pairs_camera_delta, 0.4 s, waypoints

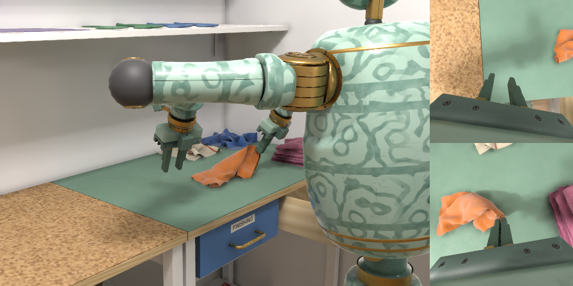R 152 19 1692, -38 76 53, 65 -19 74, 2. L -110 58 1330, -21 83 52, 82 -14 55, 30. Base. Camera 1312, 0 -97 -24

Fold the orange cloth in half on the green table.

R: position x=+24 y=+20 z=+29 rotation rx=+0.0 ry=+0.1 rz=+0.0 grip=+2 | L: position x=+0 y=+0 z=+0 | base forward=+0 left=+0 turn_left=+0.0
